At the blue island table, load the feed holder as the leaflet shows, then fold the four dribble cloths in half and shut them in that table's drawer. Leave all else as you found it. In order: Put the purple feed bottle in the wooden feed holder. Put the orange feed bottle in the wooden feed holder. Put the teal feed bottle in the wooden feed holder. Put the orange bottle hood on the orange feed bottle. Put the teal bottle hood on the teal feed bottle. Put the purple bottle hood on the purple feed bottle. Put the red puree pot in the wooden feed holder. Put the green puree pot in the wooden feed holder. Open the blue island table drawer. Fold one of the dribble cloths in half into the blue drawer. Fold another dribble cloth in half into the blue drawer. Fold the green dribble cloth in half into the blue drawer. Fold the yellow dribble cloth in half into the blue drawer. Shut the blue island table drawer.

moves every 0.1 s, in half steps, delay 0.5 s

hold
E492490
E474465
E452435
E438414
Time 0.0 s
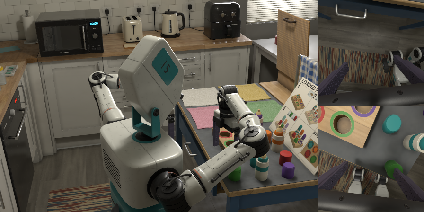C525 R563710586500600500544500410128e572653512 L500722641500600500544500410128e426655656

E437414
E453436
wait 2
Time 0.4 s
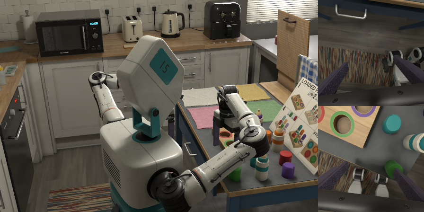C525 R563710586500600500544500410128e572653512 L500722641500600500544500410128e426655656

hold
hold
hold
hold
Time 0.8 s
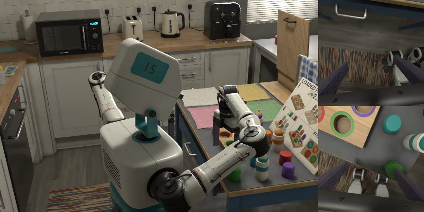C525 R563710586500600500544500410128e572653512 L500722641500600500544500410128e426655656

R501496498501500498500
R510472485504498493500
R519444471506496487500
R522432464508496484500
R523436462510494485500
R533452451512492479500
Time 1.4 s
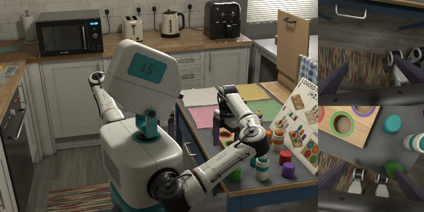C525 R563710586500600500544500410128e572653512 L500722641500600500544500410128e426655656

R543468439515490474500
R543474434516488472500
R544476433516488472500
R544474433518488473500e500506391
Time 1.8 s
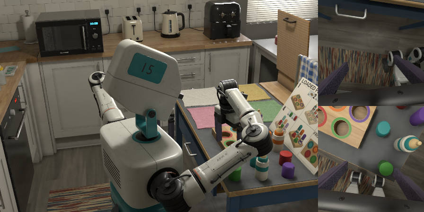C525 R567700580509600505546500411128e572648504 L500722641500600500544500410128e426656656

R544474433517490475500
R542486432516488477500
R542498432517488479500
R541502431517488479500
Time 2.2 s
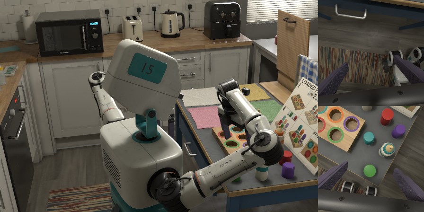C525 R575691568526595517553501415128e575645485 L500722641500600500544500410128e426656656

R540500433517488479500
R541500431519488480500
R539500430519486480500
R539500430517488479500
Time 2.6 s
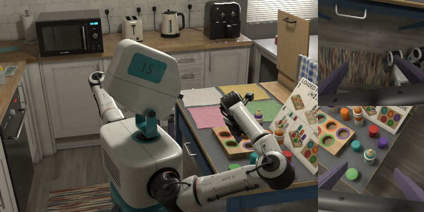C525 R584687555541586531560501420128e574649460 L500722641500600500544500410128e426656656

R536498435517490479500
R522498460511494487500
R507500486
hold
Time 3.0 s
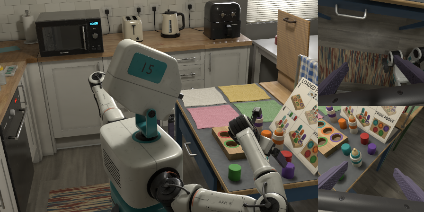C525 R593687539550573547568501426128e566664434 L500722641500600500544500410128e426656656

hold
hold
R500492500e498492499 L500492500e500492500
R500478500e498478499 L500478500e500480500
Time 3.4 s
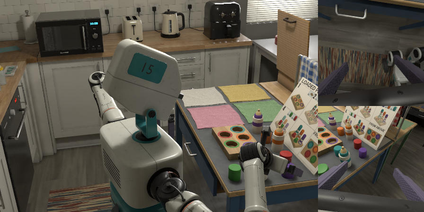C525 R601686524555557561574500433128e549677416 L500722641500600500544500410128e426656656

R500464500e500466500 L500464500e500466500
R500456500e502460501 L500456500e500458500
R500450500e502456501 L500450500e499454497
R500454500e502460501 L500454500e499458497
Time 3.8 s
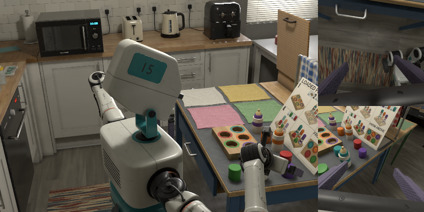C525 R601687524555557561574500433128e549677416 L500722641500600500544500410128e426655656

R500462500e500466500 L500464500e500464500
R500466500e498466499 L500466500e500464500
R500466500e496466498 L500466500e500464500
R500466500e498466499 L500466500e500466500
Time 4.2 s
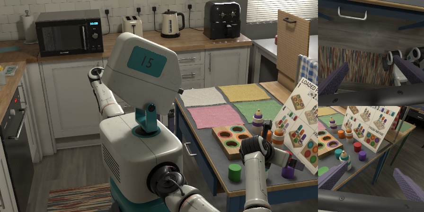C525 R601679524555557561574500433128e550670416 L500715641500600500544500410128e426649656

R500466500e500466500 L500466500e499466502
R500462500e498462499 L500462500e499462502
R500462500e498460499 L500460500e500460500
R500464500e498464499 L500466500e500464500
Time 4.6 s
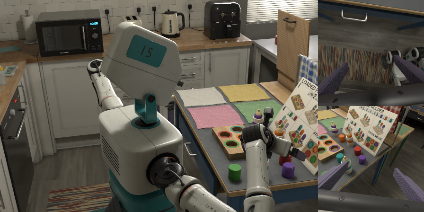C525 R601670524555557561574500433128e550661416 L500706641500600500544500410128e426640656

R500478500e495470496 L500478500e501470503
R500492500 L500492500
hold
hold
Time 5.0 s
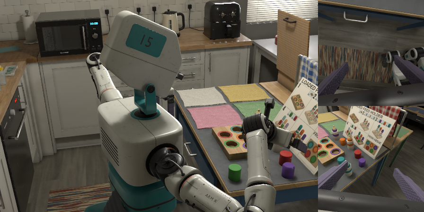C525 R601662524555557561574500433128e550653416 L500697641500600500544500410128e426632656

hold
hold
E503500
E520503
